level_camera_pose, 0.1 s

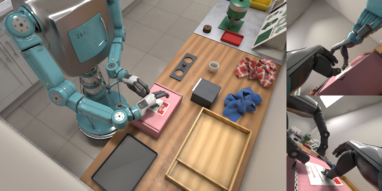R 74 791 517, 66 61 43, 56 -79 25, 58, tips 16 11 124, 21 84 125, 4 84 125. L -3 796 551, 66 54 -53, -44 84 31, 18, tips 15 -30 125, 21 -63 126, 4 -63 125. Base. Camera 909, -1 82 57, 100 1 0
R518698379566561543556421525058t500500500i500500500m500500500 L499699388566554447456584531018t500500500i500500500m500500500 B500500500

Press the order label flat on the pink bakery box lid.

R518700379567562542556421526071t494487498 L500699388566554447456584531018t500499500
